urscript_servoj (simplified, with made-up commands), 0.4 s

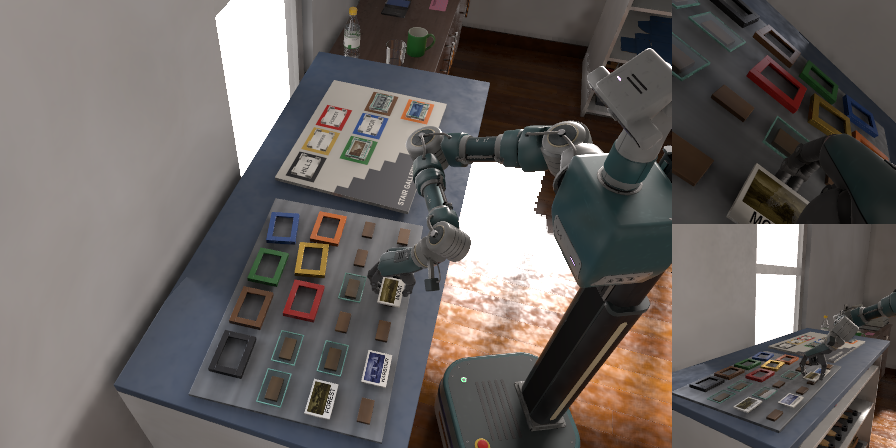R joints 59 37 -82 128 27 -106 100, 441 -62 38, 0 -1 -100, 94 -34 0, 49, tips 15 14 124, 23 78 125, 7 78 125, -9 40 60, -21 39 55. Torso joints 713. Base. Camera 672 680 1144, -8 -65 -75, -99 11 1
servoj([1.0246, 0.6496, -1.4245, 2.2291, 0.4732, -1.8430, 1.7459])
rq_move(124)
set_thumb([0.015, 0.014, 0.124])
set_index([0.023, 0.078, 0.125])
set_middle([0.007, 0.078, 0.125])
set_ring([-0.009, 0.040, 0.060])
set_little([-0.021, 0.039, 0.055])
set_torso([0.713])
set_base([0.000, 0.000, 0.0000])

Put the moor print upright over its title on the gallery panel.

servoj([1.0709, 0.8837, -1.3583, 2.3444, 0.5835, -1.7745, 1.6716])
rq_move(163)
set_thumb([0.016, 0.029, 0.122])
set_index([0.023, 0.070, 0.124])
set_middle([0.006, 0.069, 0.124])
set_ring([-0.010, 0.041, 0.057])
set_little([-0.021, 0.041, 0.052])
